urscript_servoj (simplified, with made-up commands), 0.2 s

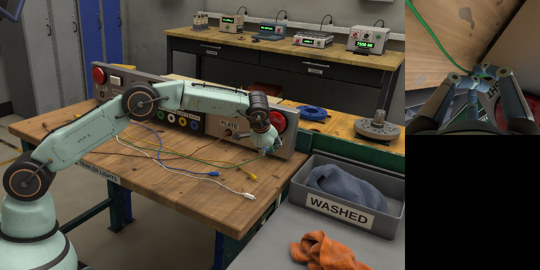R joints 46 42 50 38 59 -58, 590 -449 904, 55 1 -84, 84 0 55, 12, tips 0 23 114, 9 4 141, -8 4 141. Torso joints 93. Base. Camera -488 -884 1485, 76 50 -42, 57 -82 4
servoj([0.8085, 0.7304, 0.8704, 0.6595, 1.0368, -1.0136])
rq_move(234)
set_thumb([0.000, 0.023, 0.114])
set_index([0.009, 0.004, 0.141])
set_middle([-0.008, 0.004, 0.141])
set_torso([0.093])
set_base([0.000, 0.000, 0.0000])

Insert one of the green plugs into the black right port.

servoj([0.8031, 0.7464, 0.8304, 0.6488, 1.0524, -0.9914])
rq_move(242)
set_thumb([0.000, 0.023, 0.113])
set_index([0.005, 0.003, 0.139])
set_middle([-0.004, 0.003, 0.139])
